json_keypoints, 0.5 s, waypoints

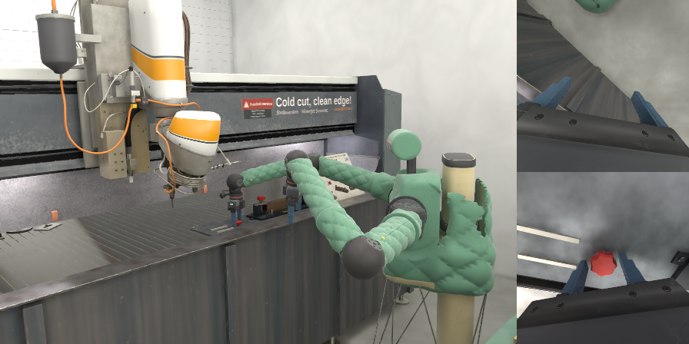R 883 -62 19, 0 0 -100, -4 -100 0, 56. L 479 373 193, 10 -18 -98, 0 98 -18, 110. Base. Camera 90 1971 613, 31 -94 -15, -95 -31 -3
{"right": {"points": [883.6, -61.7, 139.0, 884.9, -23.9, 18.9, 881.8, -100.0, 19.1]}, "left": {"points": [467.2, 394.3, 310.9, 479.2, 437.0, 181.9, 478.5, 309.0, 204.9]}, "base": [0.0, 0.0, 0.000]}

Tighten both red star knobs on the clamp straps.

{"right": {"points": [882.8, -62.6, 138.8, 884.0, -35.8, 18.9, 881.9, -88.1, 18.6]}, "left": {"points": [467.5, 394.1, 310.8, 479.5, 436.9, 181.8, 478.8, 308.9, 204.8]}}
